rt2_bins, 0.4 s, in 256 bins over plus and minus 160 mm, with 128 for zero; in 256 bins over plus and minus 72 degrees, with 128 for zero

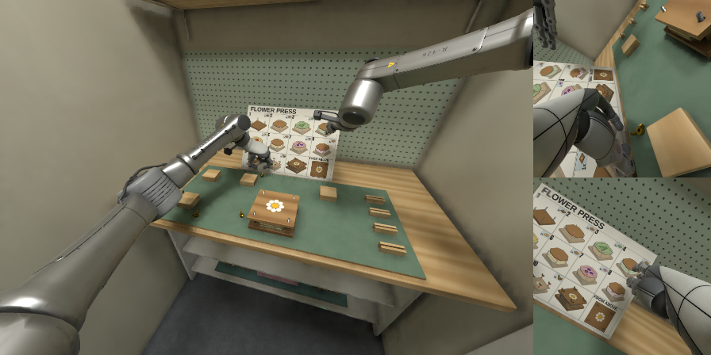R 731 -210 186, 22 5 -98, 94 -26 20, 36, tips 31 105 101, 28 155 104, 5 159 118, -19 156 106. L 827 37 45, 31 -1 -95, 3 100 0, 12, tips 16 -31 123, 18 -71 124, 7 -47 80, -11 -44 71. Base. Head 1 34. Camera 142 0 455, 83 1 -56, 1 -100 0

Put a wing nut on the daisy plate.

0 128 128 128 128 128 128 162 128 128 128 128 128 128 128 131 125 128 128 128 126 123 128 128 129 129 226 128 128 128 128 128 128 128 128 128 128 128 128 128 128 128 128 128
